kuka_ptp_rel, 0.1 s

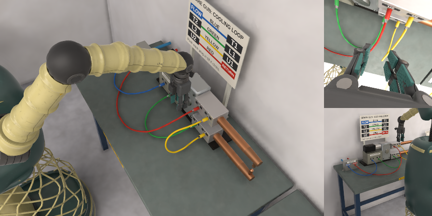R joints 151 18 5 97 -23 -57 9, 753 -333 292, -1 0 -100, -1 -100 0, 42. Torso joints 646. Camera 228 -1034 1321, 34 54 -78, 85 -52 1

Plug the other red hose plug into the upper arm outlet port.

PTP_REL {A1 0.39, A2 -0.01, A3 -0.06, A4 0.29, A5 0.04, A6 -0.11, A7 0.02}
